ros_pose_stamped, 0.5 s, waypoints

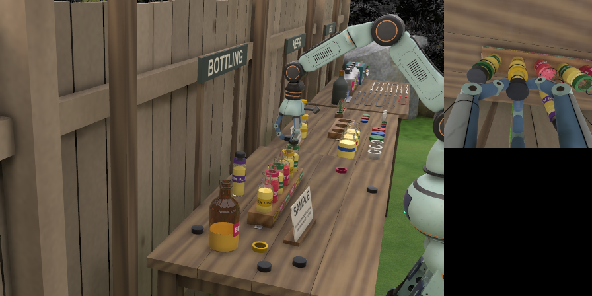R 534 -29 202, 0 1 -100, 38 92 1, 32, tips 0 -24 144, 20 12 144, -21 12 144. Base. Camera 153 1870 743, 31 -90 -30, -94 -34 4
pose: {position: {x: 0.5339, y: -0.0290, z: 0.2016}, orientation: {x: 0.194, y: 0.981, z: 0.003, w: 0.001}}
gripper: {position: 0.0316}
thumb: {thumb_x: 0.0000, thumb_y: -0.0241, thumb_z: 0.1445}
index: {index_x: 0.0199, index_y: 0.0120, index_z: 0.1439}
middle: {middle_x: -0.0209, middle_y: 0.0119, middle_z: 0.1442}
base: {forward: 0.0000, left: 0.0000, turn_left: 0.000}

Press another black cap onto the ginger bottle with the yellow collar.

pose: {position: {x: 0.5343, y: -0.0296, z: 0.1732}, orientation: {x: 0.193, y: 0.981, z: 0.003, w: 0.001}}
gripper: {position: 0.0169}
thumb: {thumb_x: 0.0000, thumb_y: 0.0020, thumb_z: 0.1303}
index: {index_x: -0.0110, index_y: -0.0063, index_z: 0.1222}
middle: {middle_x: 0.0110, middle_y: -0.0063, middle_z: 0.1217}
base: {forward: 0.0000, left: 0.0002, turn_left: 0.000}
